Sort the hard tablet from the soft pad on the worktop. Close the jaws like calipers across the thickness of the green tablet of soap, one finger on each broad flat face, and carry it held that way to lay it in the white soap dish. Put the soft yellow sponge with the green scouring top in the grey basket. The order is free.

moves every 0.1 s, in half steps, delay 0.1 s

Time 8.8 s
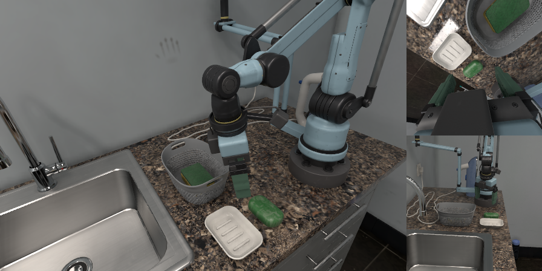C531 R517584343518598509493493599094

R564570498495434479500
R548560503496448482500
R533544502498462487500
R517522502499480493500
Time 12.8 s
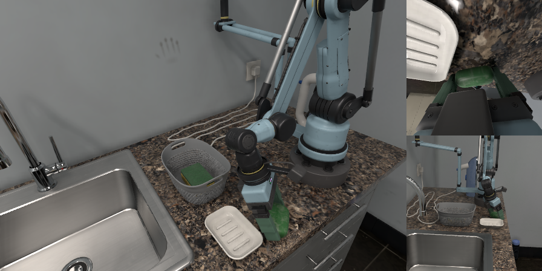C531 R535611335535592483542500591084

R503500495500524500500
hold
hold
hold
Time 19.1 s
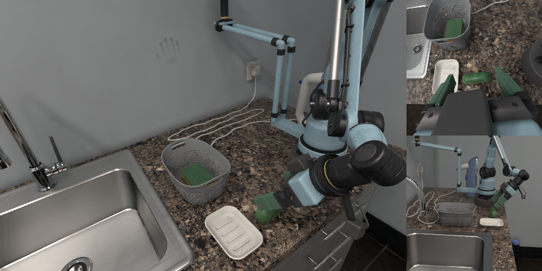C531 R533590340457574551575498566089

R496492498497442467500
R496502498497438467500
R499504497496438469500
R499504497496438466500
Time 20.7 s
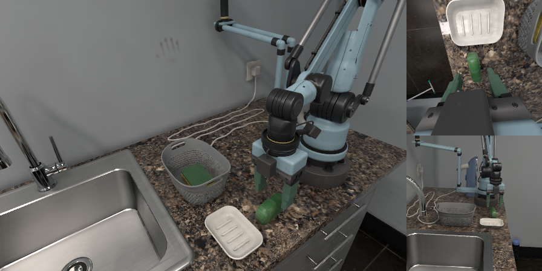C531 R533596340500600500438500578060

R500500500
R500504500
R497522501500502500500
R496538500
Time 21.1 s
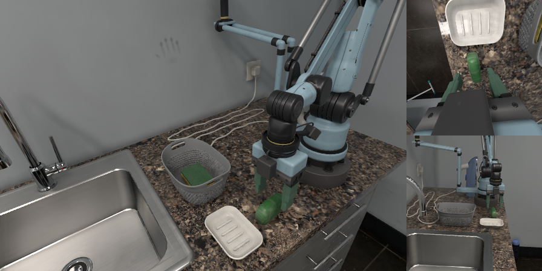C531 R533597340500600500438500578060

R496544500500502500500
R498540499
R498524499
R500508500
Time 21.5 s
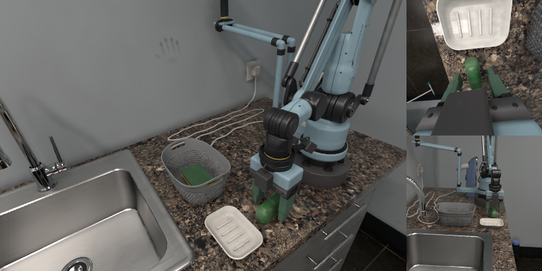C531 R532606340500600500439500579060

hold
R500500500500500500460
R500500500500500500460
R500500500500500500460
hold
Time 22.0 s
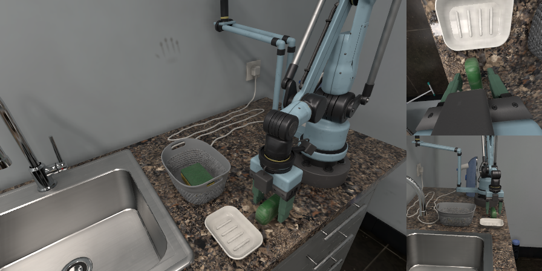C531 R532606340500600500439500579060

R500500500500500500460
R500500500500500500460
R500500500500500500470
hold
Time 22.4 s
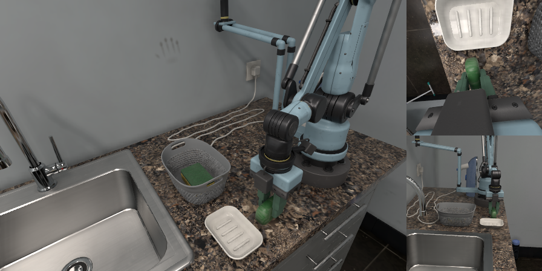C531 R532606340500600500439500579028

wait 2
R498474499499498502500
R493452496498492504500
R482450491494472511500
R469462486490452519500
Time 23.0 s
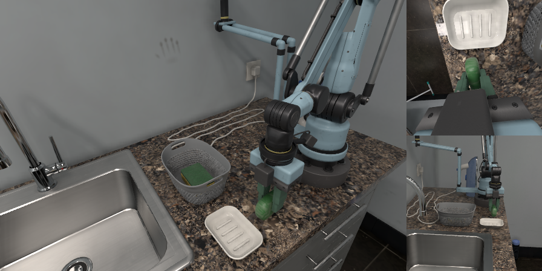C531 R531600340498600499435499576028

R462476482490440527500
R460486481493438530500
R460490481496438532500
R460494481498438533500
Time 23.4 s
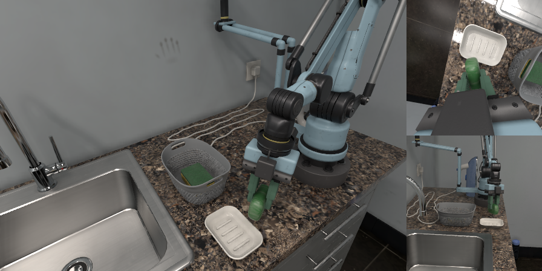C531 R524595336482598489411488543028

R460496481500440534500
R461498479503440536500
R463502480507442538500
R463504480509442539500
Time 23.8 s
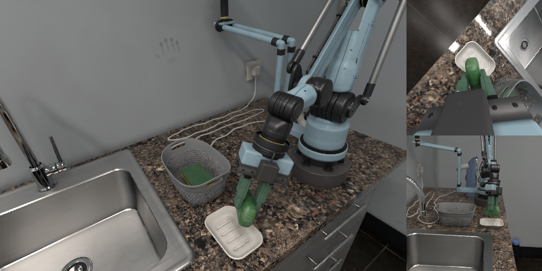C531 R515595332465591479406465503028

R463504480511444540500
R467504482511450538500
R474504486511460531500
R481502490510472524500
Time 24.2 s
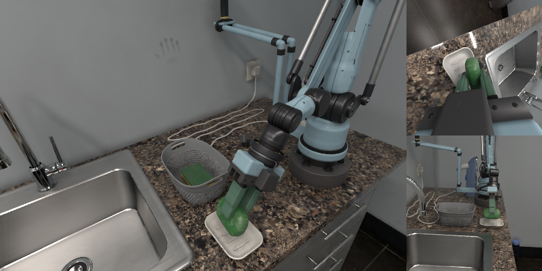C531 R508596328451582469425443466028

R489500494504486514500
hold
R502500501500500500500
hold
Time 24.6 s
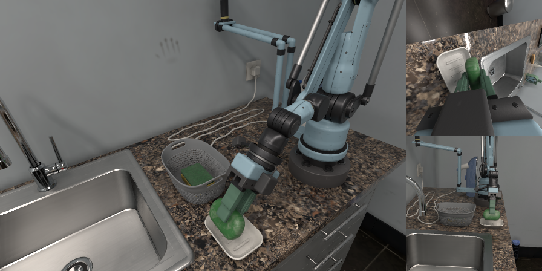C531 R506596327448578467434438458028

R500504500
R502518501
R504534500
R503538499
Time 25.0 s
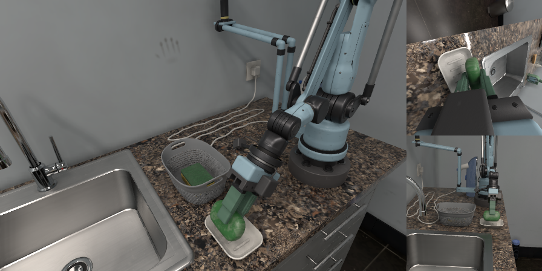C531 R507598327448579467433438458028

R501532498500500500516
R500520500
hold
hold
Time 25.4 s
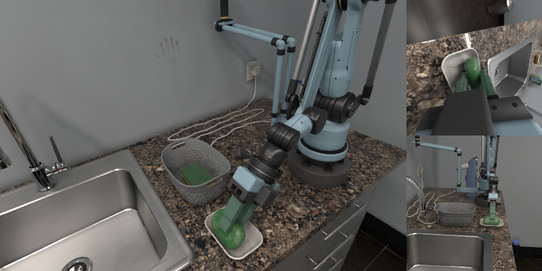C531 R507604327448578467434438458038

hold
hold
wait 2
R509500505
R517500511
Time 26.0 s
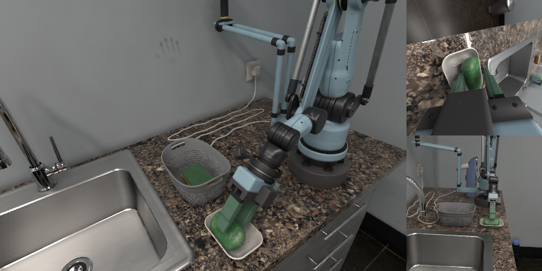C531 R507604327448579467433438458044

R520496513
R520492513
R521480511
R520466513501500498540
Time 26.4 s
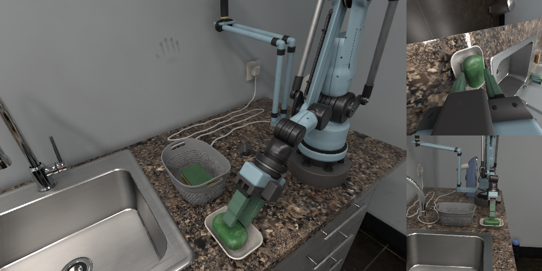C531 R511603330448579467434438458044

R517456511500500500540
R511452508500500500540
R511448506500500500540
R509448505500500500540
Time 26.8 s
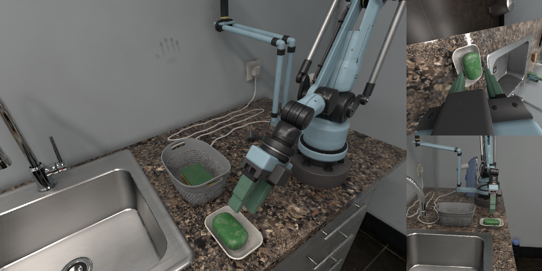C531 R514594332448579467433439458055

R504446502499500502532
R500456500
R500476500
hold
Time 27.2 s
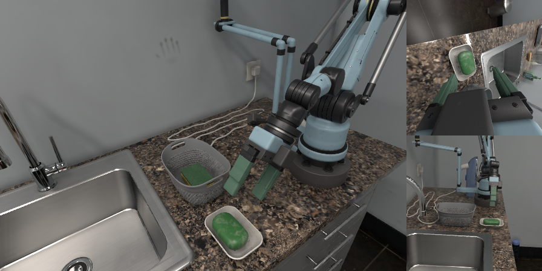C531 R515584332448579467433439458085

hold
hold
hold
hold
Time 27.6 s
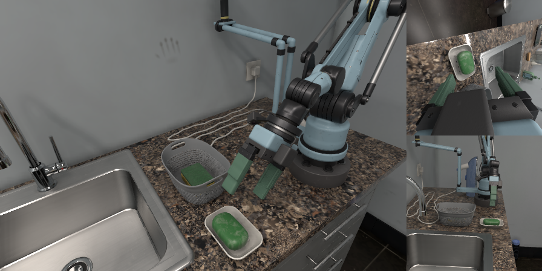C531 R515584332448579467433438458094

hold
hold
hold
hold
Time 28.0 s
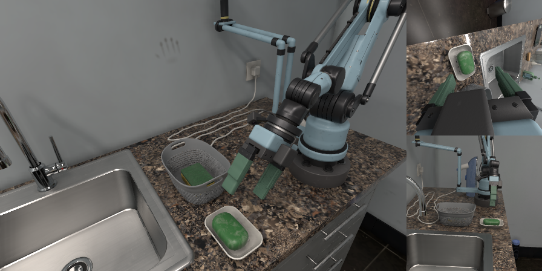C531 R515584332448579467433438458094

done
